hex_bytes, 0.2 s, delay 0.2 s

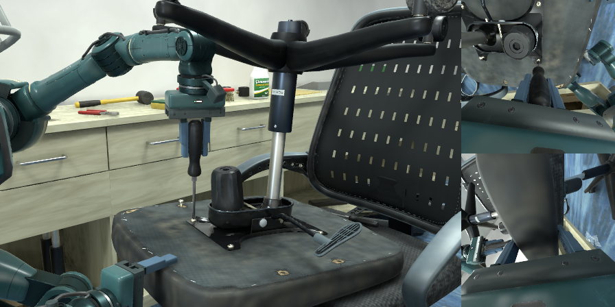R -109 380 687, 61 9 79, -8 100 -5, 73. L -75 194 885, -4 99 11, -95 -1 -32, 30. Camera 988, 0 22 98, 100 1 0

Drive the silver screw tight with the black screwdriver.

8008008008008008006E68017F88007FF7F7D45FFC
